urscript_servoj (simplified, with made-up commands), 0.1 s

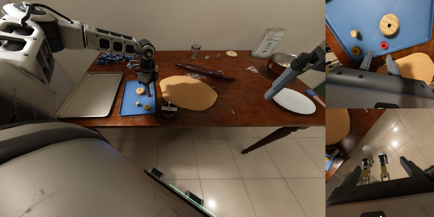R joints 116 41 -92 109 -66 98 -110, 378 -141 1054, 0 0 -100, 0 -100 0, 110. L joints 100 57 -119 96 -86 70 -49, 452 318 824, 0 0 -100, 100 7 0, 39. Torso joints 356. Head 30 52. Camera 105 38 1223, 53 31 -78, 51 -86 0
right: servoj([2.0320, 0.7125, -1.6031, 1.9098, -1.1496, 1.7057, -1.9208])
right: rq_move(0)
left: servoj([1.7525, 1.0027, -2.0729, 1.6792, -1.5026, 1.2162, -0.8605])
left: rq_move(166)
set_torso([0.356])
set_head([0.5306, 0.9018])

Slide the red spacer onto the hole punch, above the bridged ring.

left: servoj([1.7162, 1.0041, -2.0775, 1.6306, -1.5070, 1.1854, -0.8449])
set_head([0.5281, 0.9017])
